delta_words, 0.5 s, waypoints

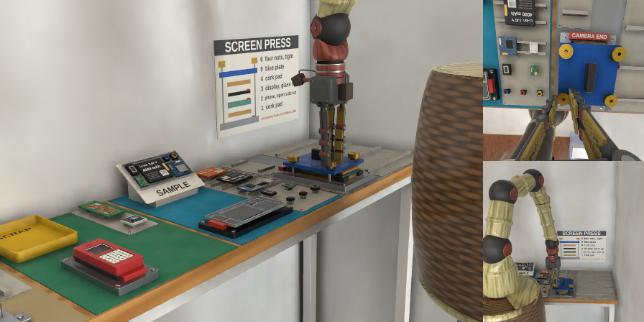R 188 297 1172, 1 100 0, 59 0 81, 26. Base. Camera 366, -1 25 97, 100 2 0

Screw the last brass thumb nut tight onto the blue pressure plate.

R left 1 down 1 cw 14 open 11 B500500500
